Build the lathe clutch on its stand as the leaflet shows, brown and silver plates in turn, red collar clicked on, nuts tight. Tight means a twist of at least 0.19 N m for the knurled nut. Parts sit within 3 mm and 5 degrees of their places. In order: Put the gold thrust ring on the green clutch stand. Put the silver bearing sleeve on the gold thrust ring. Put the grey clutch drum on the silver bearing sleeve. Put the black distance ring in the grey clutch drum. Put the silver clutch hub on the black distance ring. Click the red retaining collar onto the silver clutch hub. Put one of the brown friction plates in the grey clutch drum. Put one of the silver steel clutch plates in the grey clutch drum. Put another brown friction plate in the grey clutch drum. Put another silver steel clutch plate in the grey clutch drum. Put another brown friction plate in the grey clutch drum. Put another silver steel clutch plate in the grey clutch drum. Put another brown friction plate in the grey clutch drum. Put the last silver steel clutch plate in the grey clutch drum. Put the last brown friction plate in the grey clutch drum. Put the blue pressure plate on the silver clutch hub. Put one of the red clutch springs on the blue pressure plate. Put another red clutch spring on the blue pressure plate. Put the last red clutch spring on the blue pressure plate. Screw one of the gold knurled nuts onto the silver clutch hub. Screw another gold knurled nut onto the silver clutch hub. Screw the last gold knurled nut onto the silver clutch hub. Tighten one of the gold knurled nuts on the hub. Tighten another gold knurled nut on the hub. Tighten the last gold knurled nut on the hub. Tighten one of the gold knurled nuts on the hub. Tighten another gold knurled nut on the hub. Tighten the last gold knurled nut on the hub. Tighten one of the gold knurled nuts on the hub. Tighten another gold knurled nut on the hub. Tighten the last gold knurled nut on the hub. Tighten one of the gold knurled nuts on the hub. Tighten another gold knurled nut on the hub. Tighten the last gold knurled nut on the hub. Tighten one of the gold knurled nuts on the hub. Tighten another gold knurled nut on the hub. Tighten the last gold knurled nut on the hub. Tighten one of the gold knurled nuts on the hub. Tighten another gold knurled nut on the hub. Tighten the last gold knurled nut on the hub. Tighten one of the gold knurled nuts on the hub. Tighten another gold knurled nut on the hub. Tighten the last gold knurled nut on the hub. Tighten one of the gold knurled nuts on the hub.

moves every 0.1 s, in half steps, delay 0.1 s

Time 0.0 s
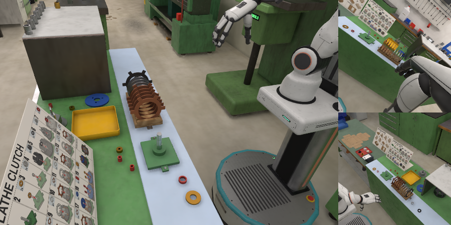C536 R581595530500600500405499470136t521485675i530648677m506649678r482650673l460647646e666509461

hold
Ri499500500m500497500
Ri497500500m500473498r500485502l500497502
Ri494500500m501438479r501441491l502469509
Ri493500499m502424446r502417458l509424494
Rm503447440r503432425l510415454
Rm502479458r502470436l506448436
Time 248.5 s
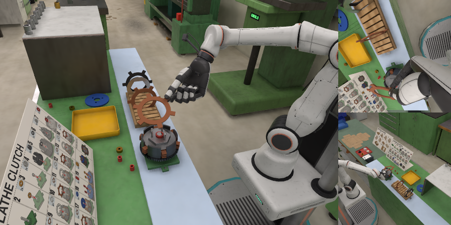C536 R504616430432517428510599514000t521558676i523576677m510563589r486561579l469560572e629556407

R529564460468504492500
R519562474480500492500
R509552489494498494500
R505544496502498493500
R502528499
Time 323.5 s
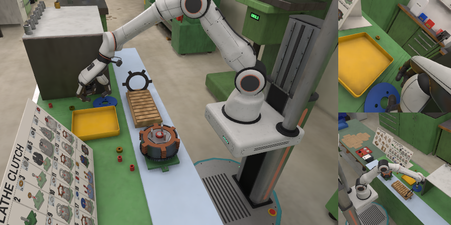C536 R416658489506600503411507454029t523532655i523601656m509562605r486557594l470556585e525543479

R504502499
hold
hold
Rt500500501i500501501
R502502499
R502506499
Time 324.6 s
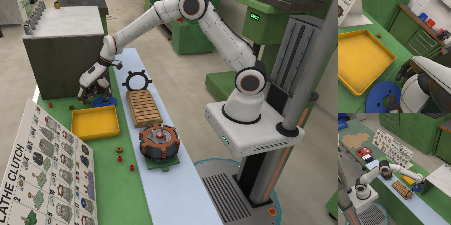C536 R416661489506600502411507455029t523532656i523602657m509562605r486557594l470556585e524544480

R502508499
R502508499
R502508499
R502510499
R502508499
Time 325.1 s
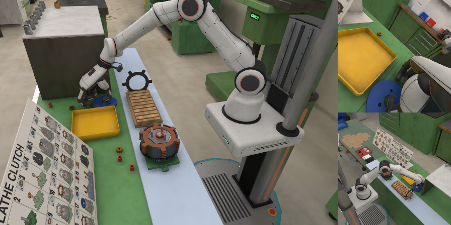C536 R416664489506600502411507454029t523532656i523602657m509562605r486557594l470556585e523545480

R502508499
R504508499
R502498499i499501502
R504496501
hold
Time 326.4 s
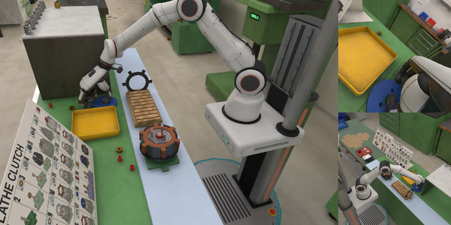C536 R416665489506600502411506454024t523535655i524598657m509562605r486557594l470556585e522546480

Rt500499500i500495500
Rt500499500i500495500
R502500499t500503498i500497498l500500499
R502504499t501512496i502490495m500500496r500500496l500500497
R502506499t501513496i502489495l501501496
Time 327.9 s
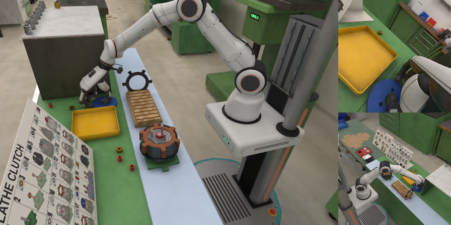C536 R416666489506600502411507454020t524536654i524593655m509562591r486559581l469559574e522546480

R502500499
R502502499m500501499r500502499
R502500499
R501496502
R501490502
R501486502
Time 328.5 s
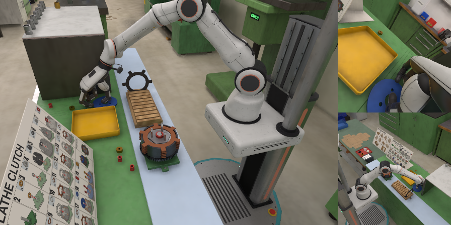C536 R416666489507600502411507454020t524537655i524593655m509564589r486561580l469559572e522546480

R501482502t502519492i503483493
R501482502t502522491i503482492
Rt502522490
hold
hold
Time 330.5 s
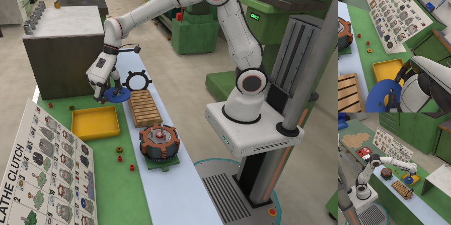C536 R442639463508599512447515417020t524537656i524593656m509564589r486561580l469559572e541529468

R567470430501464496500
R567470430501464496500
R569472430499464496500
R567474430499464496500
R567474430501464496500
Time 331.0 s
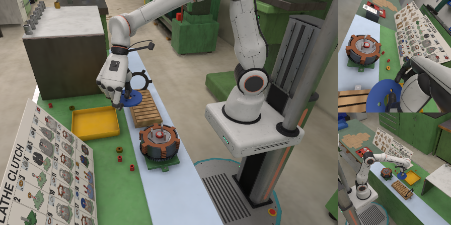C536 R459632443504599514478515404020t524537656i524593656m509564589r486561580l469559572e552523462

R567474430501462496500
R568474432501464496500
R567476430501464496500
R569480430499462496500
R567482430499464496500
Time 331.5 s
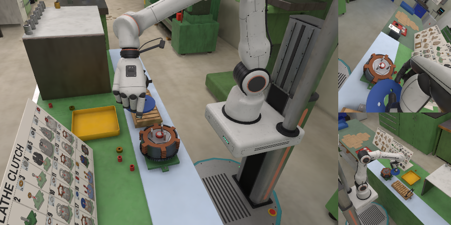C536 R477626424499599516513516402020t524537656i524593656m509564589r486561580l469559572e562520457

R567486430501464497500
R566490433501466497500
R563496438499468498500
R554504448499472496500
R541512458499476498500
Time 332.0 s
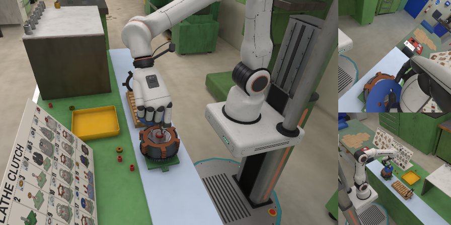C536 R494624406494599515543516411020t524537656i524593656m509564589r486561580l469559572e569518454

R529516469499482498500
R521514480499490498500
R512510492
R506506498
R503502501500500500500t502522488
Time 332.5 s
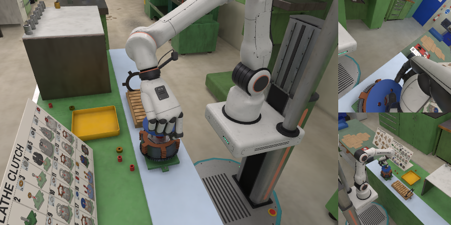C536 R500629400494599514553515417020t524537656i524593656m509564589r486561580l469559572e568519452

hold
hold
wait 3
R499496504
hold
hold
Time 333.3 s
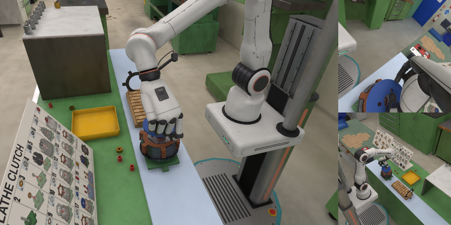C536 R500630400494599514554515417020t524537656i524593656m509564589r486561580l469559572e567519452

R503494501503500501500
hold
R501496502
R501500502497498499500
R501504502497498497500
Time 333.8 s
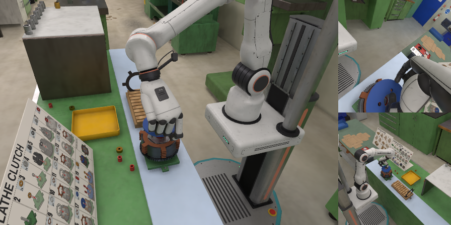C536 R500630400494599514554515417020t524537656i524593656m509564589r486561580l469559572e567519452

R499506503
R498506501500500500500
hold
R504498499
R504496501
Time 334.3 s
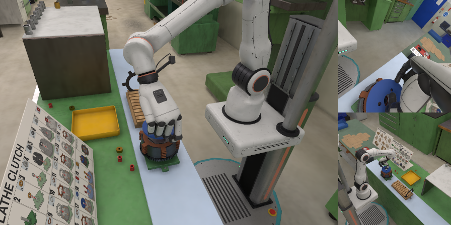C536 R499632400496599512555512417020t524537656i524593657m509564589r486561580l469559572e565519451

R505496502
R504496505
R502496506
R498496505
R497496503
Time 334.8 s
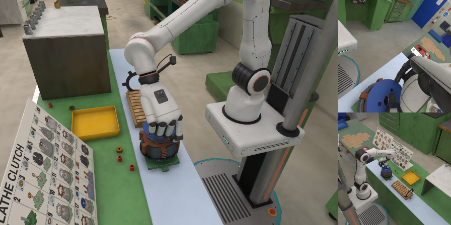C536 R500633400496599512555512417020t524537656i524593657m509564589r486561580l469559572e565519452

R498498501
R499498498
R502504499
R503512501t502522487i503483494
R503520501
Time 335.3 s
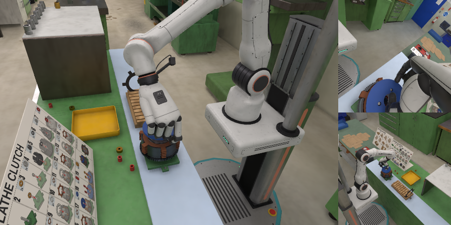C536 R499634400496599512554512417020t524537656i524593657m509564589r486561580l469559572e564520451

R503522501
R503520501
R503514501
R501506502
hold
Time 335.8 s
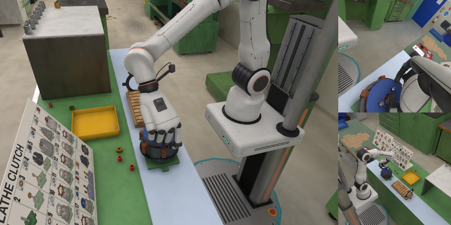C536 R499640400496599512555512417019t524538655i525594658m509564589r486561580l469559572e561520450

hold
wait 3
R503498501500500500500t501516493i502486494
Rt500506498i500495499
Rt500499500i500501500
Rt500499500
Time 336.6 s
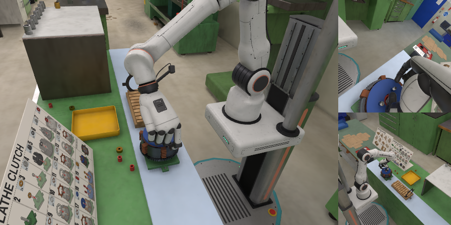C536 R499641400496599512555512417020t524538655i524594658m509564589r486561580l469559572e561520450

R501500504t500494501i500505500
Rt499494500i499506500m500499504r500499502l500499502
Rt500497500i499504499m500498509r500500505l501496504
Rt500499500i499501499m500497511r500499506l501497507
Rm500500508r500499504l501499505
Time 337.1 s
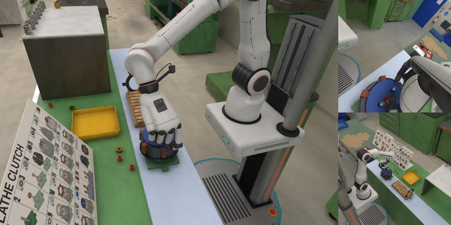C536 R500641400496599512555512417025t524534654i524599657m509562593r486560582l469557574e561520450

Rm500500506r500496506l501500503
Rm500501504r500497505l501500502
Rm500500503r500498505l500500502
Rm500500502r500500503l500500502
R501498502r500500503l500500503
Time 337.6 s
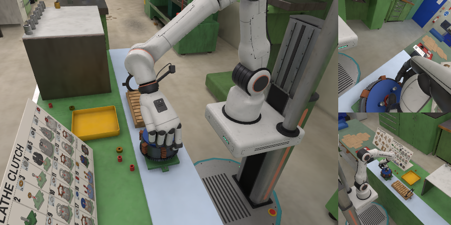C536 R500641400496599512555512417024t524535655i524599656m509562604r486557591l470556581e561520450

R501492502
R500480500l501500502
R496460499
R489448498499504498500t500504500i500497500
R466450488501512496500t500506500i500495500
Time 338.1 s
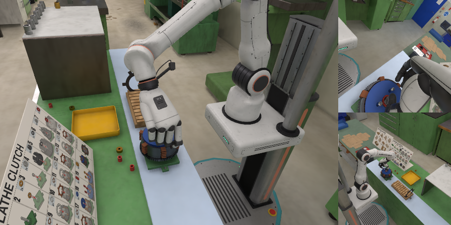C536 R499636400496599512555512417024t524535655i524599656m509562605r486557594l470556584e563520451

R439468477500520494500
R415504468499528492500i500496500
R403540464499536490500
R410572468494542487500t500497500i500499500
R431588477490542491500t500502499i501495498m500500499r500500498l500500499
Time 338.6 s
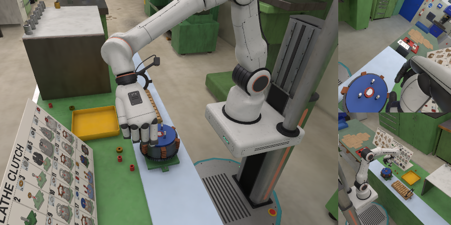C536 R482633393506599512536509407015t524541655i524593657m509562605r486557594l470556584e549525447

R456592490490536495500t501500500i500499500m500500501r499500500l500500501
R480580496491526499500t501503499i501497499m499500500r500500499l501500500
R494556500494514502500t500501501i499502501m500500501r500500501l500500501
R501534502
R501514502
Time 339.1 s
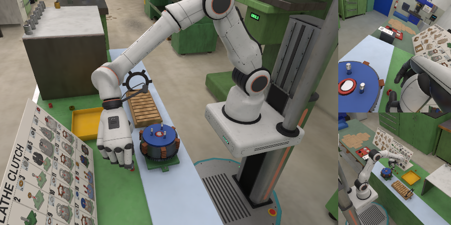C536 R471654389516599503510501400013t525542654i525590656m509561605r486557593l470556584e534534444

hold
R501498502l501500500
hold
hold
hold
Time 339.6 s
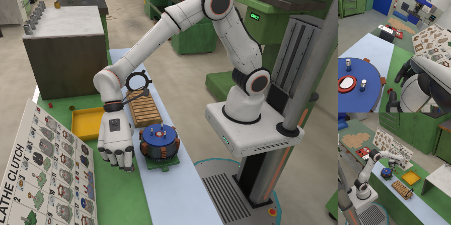C536 R471656389515599502509501400014t524542655i524592657m509561605r486557594l470556585e534534444

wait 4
R503506501
R503514501
R502526499
R502534499
R503532501
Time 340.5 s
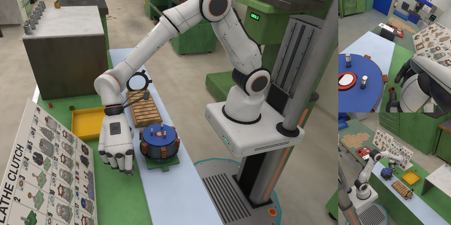C536 R471661388515599502509501400014t524542655i524592657m509561605r486557594l470556585e532536444

R501522504
R501510502
hold
hold
R503498501t500503500i500497500
Rt500505500i501495500
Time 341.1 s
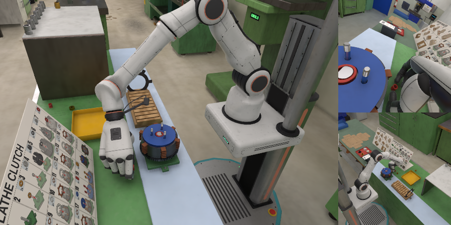C536 R471665388515599502509501400014t524542655i524592657m509561605r486557594l470556585e530538443

Ri501495500
R501498502t500503500i501495500
Rt500502500i500495500
Rt500502500i500495500
Rt500503500i500495500
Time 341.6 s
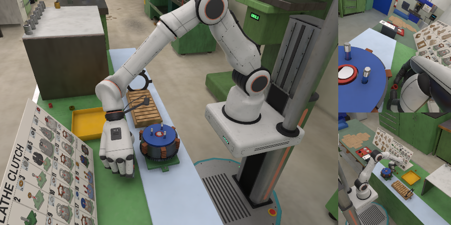C536 R471665388515599502509501400005t524547655i525585657m509561605r486557594l470556585e530538443

Rt500504500i501495500
Rt500500499i500499499
Rt501502498i501497498m500500498r500500498l500500499
Rt501504497i501495497m500499495r500500496l500500496
Rt501505497i501495497r500500496l501501496
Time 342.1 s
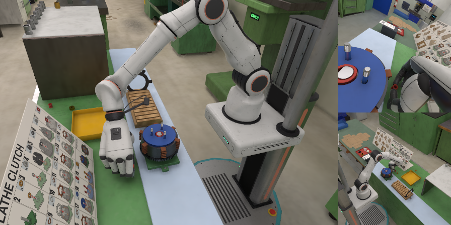C536 R471665388515599502509501400002t524548655i526582657m509561605r486557593l470556584e530538443

Rt501506498i501494497m500500495r500500496l501501496
Rt500506498m500500495r500500496l501501496
Rr500501496
Rm500500496r500501496l500501497
Rm500500496r500501496l500501497
